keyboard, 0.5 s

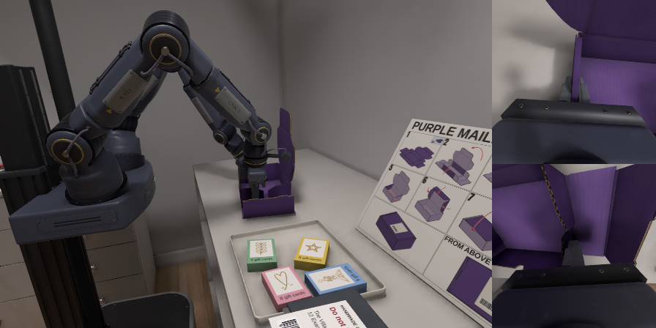R 1 348 836, -7 97 24, 4 24 -97, 0. L 37 363 1076, 58 82 3, 4 0 -100, 9. Base. Camera 387, -2 28 96, 100 8 0

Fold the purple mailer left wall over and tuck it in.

R> a21 f4 w50 L> r1 z17
